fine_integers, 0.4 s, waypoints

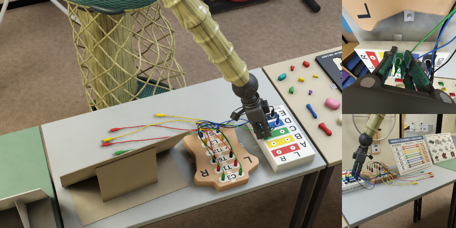R 804 -348 76, 33 12 -94, -49 87 -6, 20. Camera 1133 -1498 1464, -35 57 -74, 86 50 -2
80395,-34820,7620,-7198,26861,452,1988

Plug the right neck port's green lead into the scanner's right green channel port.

78575,-35503,9968,-7217,26950,469,2012
